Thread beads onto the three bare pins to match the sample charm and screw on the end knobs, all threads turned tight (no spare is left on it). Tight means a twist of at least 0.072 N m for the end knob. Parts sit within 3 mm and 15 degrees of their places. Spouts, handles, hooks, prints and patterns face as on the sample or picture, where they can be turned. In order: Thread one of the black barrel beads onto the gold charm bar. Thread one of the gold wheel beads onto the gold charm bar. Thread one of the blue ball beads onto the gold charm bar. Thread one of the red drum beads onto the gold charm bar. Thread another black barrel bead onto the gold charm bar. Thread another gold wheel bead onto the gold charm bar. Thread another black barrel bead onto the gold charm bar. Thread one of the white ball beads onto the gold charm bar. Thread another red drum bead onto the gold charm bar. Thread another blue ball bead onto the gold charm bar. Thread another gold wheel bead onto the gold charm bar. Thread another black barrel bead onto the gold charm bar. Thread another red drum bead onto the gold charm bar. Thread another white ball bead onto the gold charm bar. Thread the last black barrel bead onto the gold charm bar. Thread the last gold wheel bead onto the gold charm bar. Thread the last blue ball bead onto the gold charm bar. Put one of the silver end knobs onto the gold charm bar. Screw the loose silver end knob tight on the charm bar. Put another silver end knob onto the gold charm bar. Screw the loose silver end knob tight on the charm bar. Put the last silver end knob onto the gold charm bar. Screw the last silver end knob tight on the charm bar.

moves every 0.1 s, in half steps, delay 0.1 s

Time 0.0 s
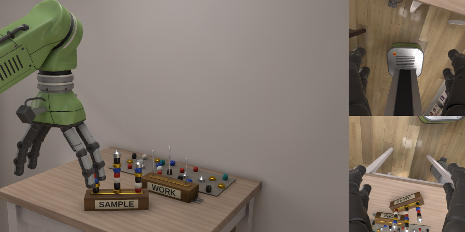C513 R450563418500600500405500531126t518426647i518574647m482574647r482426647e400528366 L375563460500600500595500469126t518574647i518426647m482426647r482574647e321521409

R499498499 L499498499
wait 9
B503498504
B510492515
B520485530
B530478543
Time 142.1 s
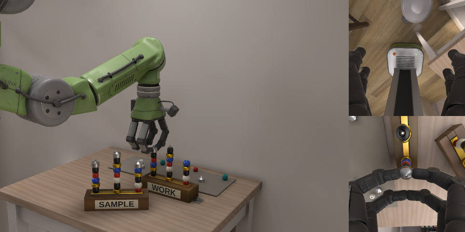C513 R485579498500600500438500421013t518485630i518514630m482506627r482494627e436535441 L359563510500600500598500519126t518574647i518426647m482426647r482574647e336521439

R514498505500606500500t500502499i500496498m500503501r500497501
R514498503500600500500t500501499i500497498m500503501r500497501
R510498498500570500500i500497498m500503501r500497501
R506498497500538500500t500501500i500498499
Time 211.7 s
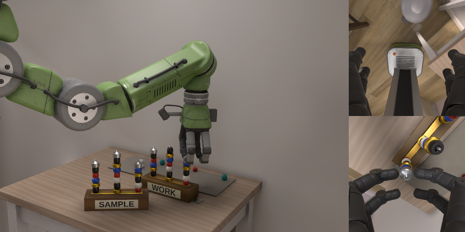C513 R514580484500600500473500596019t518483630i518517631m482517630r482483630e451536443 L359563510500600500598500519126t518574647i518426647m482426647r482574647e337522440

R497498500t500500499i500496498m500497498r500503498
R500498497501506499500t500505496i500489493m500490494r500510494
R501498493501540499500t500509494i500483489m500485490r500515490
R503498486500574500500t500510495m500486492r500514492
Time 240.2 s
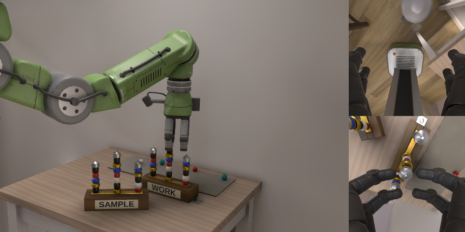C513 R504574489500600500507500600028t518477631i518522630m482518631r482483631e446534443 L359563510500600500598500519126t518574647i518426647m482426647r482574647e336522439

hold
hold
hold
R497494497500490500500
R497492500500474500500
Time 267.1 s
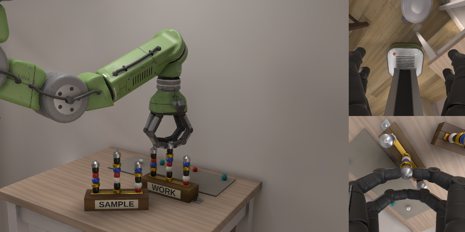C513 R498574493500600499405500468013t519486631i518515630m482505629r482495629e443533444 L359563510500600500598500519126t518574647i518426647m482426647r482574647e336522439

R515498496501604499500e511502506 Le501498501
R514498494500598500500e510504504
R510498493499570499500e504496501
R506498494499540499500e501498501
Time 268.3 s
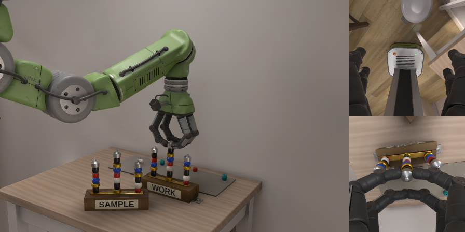C513 R502574493500600500420500559013t518486631i518515630m482505630r482494629e446533444 L359563510500600500598500519126t518574647i518426647m482426647r482574647e336521439

Rt500498500i500501500m500502500r500499500
Rt500498499i500502499m500502499r500498499
Rt500494499i500505499m500507499r500493499
R499498499t500491501i500510500m500514500r500486500
Rt500495500
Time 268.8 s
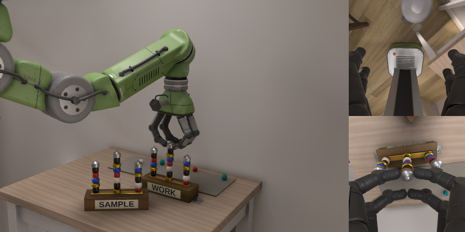C513 R502574492500600500420500559020t518483631i518518630m482509630r482491629e446533444 L359563510500600500598500519126t518574647i518426647m482426647r482574647e336521439

Ri500504501r500491501
Rt501501499i500498500
Ri500496500
hold
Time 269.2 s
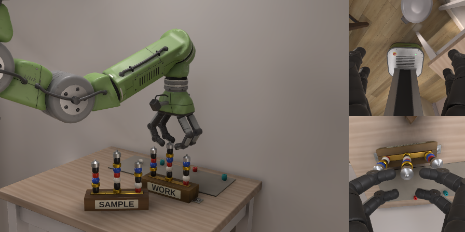C513 R502574493500600500420500559032t518477631i518525631m482521630r482479630e446533444 L359563510500600500598500519126t518574647i518426647m482426647r482574647e336521439

hold
hold
Rt500505500i500495500m500495500r500505500
hold
Ri500495500m500495500
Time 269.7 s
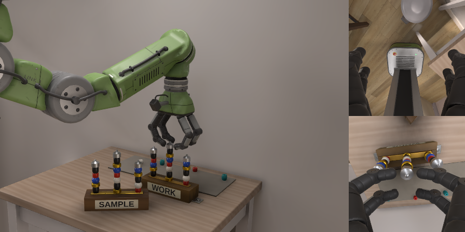C513 R502574493500600500420500559026t519479630i518521631m482521630r482479630e446533444 L359563510500600500598500519126t518574647i518426647m482426647r482574647e336521439

Rt500503500i500495500m500495500r500505500
Ri500495500m500495500r500505500
Rt500503500i500499500m500495500
Rt500498500m500495500r500505500
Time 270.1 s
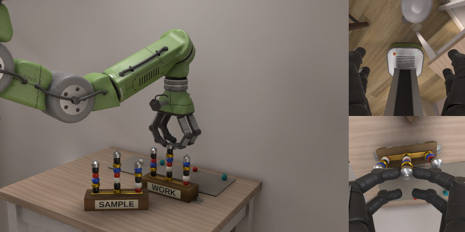C513 R502574493500600500420500559016t519484630i518516631m482514631r482485630e445533444 L359563510500600500598500519126t518574647i518426647m482426647r482574647e336521439

Ri500501499m500495500r500505500
Rm500495500
Rm500495500r500505500
Rm500495500r500505500
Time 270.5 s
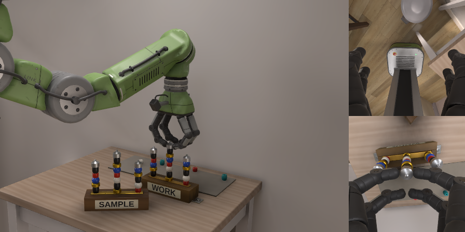C513 R502574493500600500420500559019t519482630i518517631m482509631r482491630e446533444 L359563510500600500598500519126t518574647i518426647m482426647r482574647e336521439

Rt500502500m500499500r500502500
Rt500508497i500491496m500492495r500507495
Rt500514494i500483491m500484489r500515489
Rt500515491i500478486m500479483r500520484
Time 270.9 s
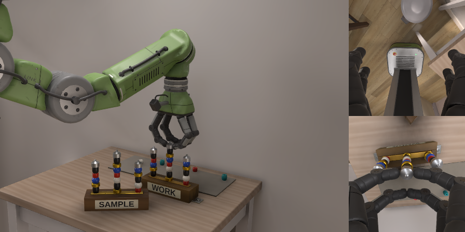C513 R502574493500600500420500559016t519484630i518516630m482506631r482493630e446533444 L359563510500600500598500519126t518574647i518426647m482426647r482574647e336521439

Ri500479487m500481485r500519486
Rt499514492i500478487m500480485r500520486
hold
hold
hold
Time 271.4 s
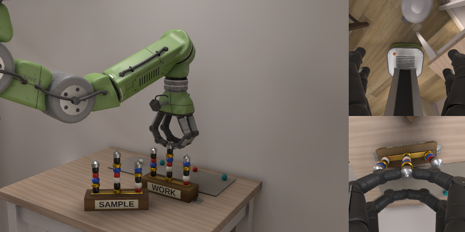C513 R502574493500600500420500559012t518486630i518515630m482504629r482494629e445533444 L359563510500600500598500519126t518574647i518426647m482426647r482574647e336521439

hold
hold
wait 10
R501498496500514500500
R504498493500540500500
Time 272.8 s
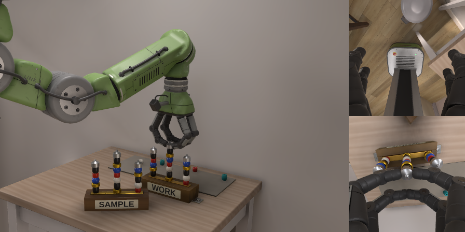C513 R502574492500600500420500561012t517486630i518515630m482504629r482494629e445533444 L359563510500600500598500519126t518574647i518426647m482426647r482574647e336521439

R506498491500554500500e503500500
R504498490499554499500e501494499 Le501504504
R503498491499540499500t501515490i499478486e500498500
R500498494500520500500i499478486e503504503 Le501500501
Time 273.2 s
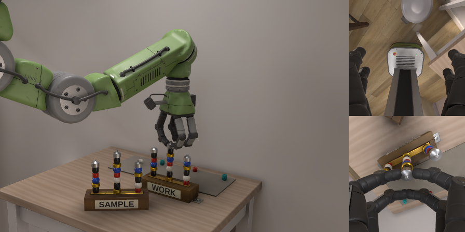C513 R503574491500600500448500585013t517486631i518515630m482504629r482494629e446533444 L359563510500600500598500519126t518574647i518426647m482426647r482574647e336522439

Ri498478487
Ri498478487
Ri498478487
Rt500508495i499488494m500489493r500511494
Rt500499500i500499500m500499500r500501500
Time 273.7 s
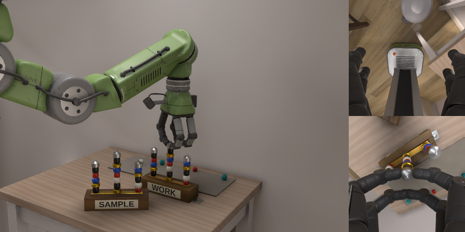C513 R503574491500600500452500588013t518486631i518515630m482504629r482494629e446534444 L359563510500600500598500519126t518574647i518426647m482426647r482574647e336522439

Ri500501500m500501500r500499500
Rt500498500i500501500m500501500r500499500
Rt500498499i500501499m500501499r500498499
Rt500497499i500502499m500502499r500498499
Rt500493500i500508499m500512500r500488500
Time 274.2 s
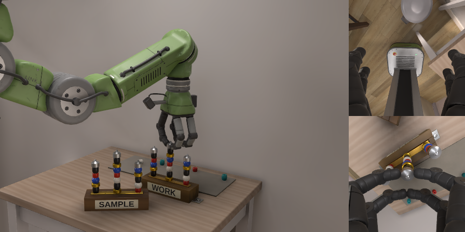C513 R503574491500600500452500588017t518484631i518517631m482507630r482492630e446534444 L359563510500600500598500519126t518574647i518426647m482426647r482574647e336522439

Ri500511500m500515501r500487501
Rt500496500i500507500
Rt500499500i500501500
Ri500496500
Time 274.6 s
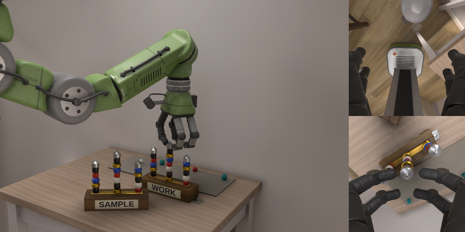C513 R503574491500600500452500588033t518478630i518526630m482519631r482480630e446534444 L359563510500600500598500519126t518574647i518426647m482426647r482574647e336522439

hold
hold
hold
R500472497t500495500i500505500m500506500r500494500
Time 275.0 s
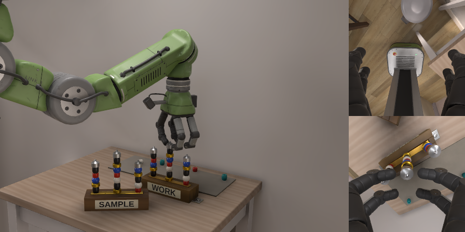C513 R503574491500600500452500588029t518478630i518523630m482522631r482479630e446534444 L359563510500600500598500519126t518574647i518426647m482426647r482574647e336522439

R499442499501500499500t500492501i500508500m500509500r500491500
R497422497506500489500
R497416497511500480500
R497428497512500479500
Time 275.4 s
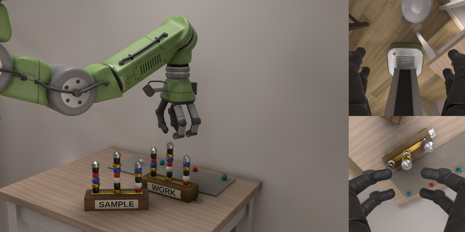C513 R504564491504600502452500588042t518471631i518529630m482529631r482471630e446529444 L359563510500600500598500519126t518574647i518426647m482426647r482574647e336522439

R499450496510500481500t500500499
R500476497506500489500
hold
hold
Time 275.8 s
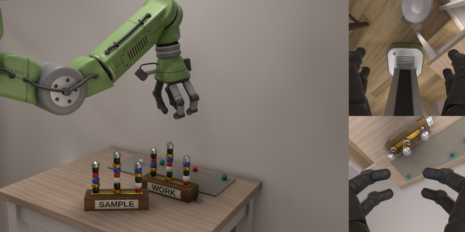C513 R504552491517598509452500588045t518470631i518531630m482531631r482470630e442529442 L359563510500600500598500519126t518574647i518426647m482426647r482574647e336522439

R499498499
hold
L497498497
hold
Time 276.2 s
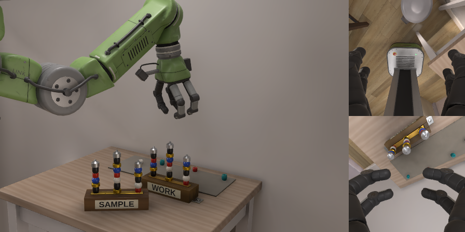C513 R504552491517598509452500588045t518470630i518531630m482531631r482470630e442529442 L359563510500600500598500519126t518574647i518426647m482426647r482574647e336522439

hold
hold
hold
hold
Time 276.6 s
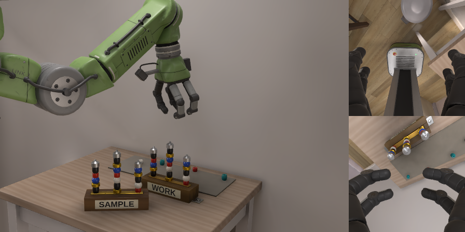C513 R504552491517598509452500588045t518470630i518531630m482531631r482470630e442529442 L359563510500600500598500519126t518574647i518426647m482426647r482574647e336522440

hold
hold
hold
hold
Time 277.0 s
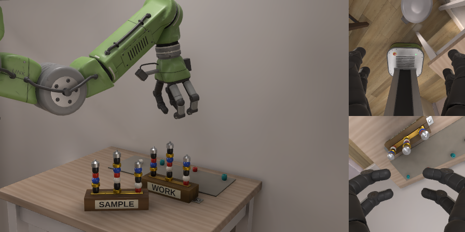C513 R504552491517598509452500588045t518470630i518531630m482531631r482470630e442529442 L359563510500600500598500519126t518574647i518426647m482426647r482574647e336522440

done
